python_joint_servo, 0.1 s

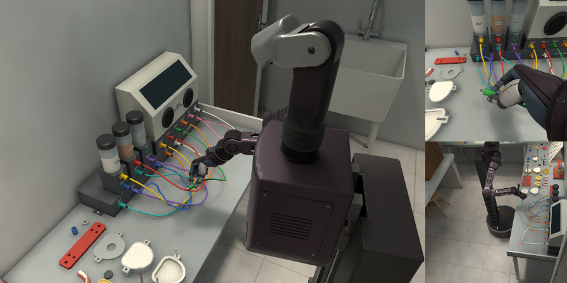R joints -35 42 19 118 51 -49 54, 340 -315 179, 17 59 -79, 80 -55 -24, 2, tips 13 28 104, 13 49 105, 5 38 53, -8 36 47, -18 35 43. Torso joints 903. Base. Camera 80 476 1012, 19 -76 -62, -97 -24 0
arm.servo_j([-0.608, 0.732, 0.335, 2.058, 0.883, -0.859, 0.941])
arm.gripper.move(0.002)
arm.move_thumb(0.013, 0.028, 0.104)
arm.move_index(0.013, 0.049, 0.105)
arm.move_middle(0.005, 0.038, 0.053)
arm.move_ring(-0.008, 0.036, 0.047)
arm.move_little(-0.018, 0.035, 0.043)
torso.move(0.903)
base.move(0.000, 0.000, 0.000)

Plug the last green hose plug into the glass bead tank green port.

arm.servo_j([-0.537, 0.728, 0.367, 2.003, 0.850, -0.944, 1.067])
arm.gripper.move(0.000)
arm.move_thumb(0.014, 0.041, 0.099)
arm.move_index(0.015, 0.035, 0.100)
arm.move_middle(0.005, 0.038, 0.052)
arm.move_ring(-0.009, 0.036, 0.047)
arm.move_little(-0.018, 0.034, 0.043)
